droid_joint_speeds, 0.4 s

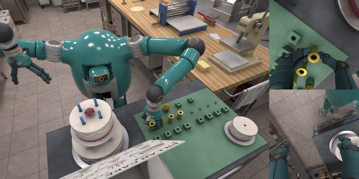R joints 107 96 -57 127 130 -107 -26, 261 -278 297, 0 0 -100, 0 100 0, 126, tips 0 -75 146, 12 74 147, -12 74 147. L joints 99 79 -97 117 -81 71 -73, 398 274 55, 0 0 -100, -61 -79 0, 18, tips 0 19 145, 12 -16 146, -12 -17 147. Torso joints 487. Base. Camera 854 168 786, -71 4 -71, 8 100 -2

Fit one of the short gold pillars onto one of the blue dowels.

[0.00, 0.00, 0.00, 0.00, 0.00, 0.00, 0.00, 0.00, 0.000, 0.000, 0.000, 0.000, 0.000, 0.000, 0.000, 0.000, 0.000, 0.24, -0.06, 0.19, -0.09, 0.28, 0.32, 0.03, 0.98, 0.000, -0.003, -0.002, 0.000, 0.003, -0.001, 0.000, 0.000, 0.000, 0.000, 0.000, 0.000, 0.000]
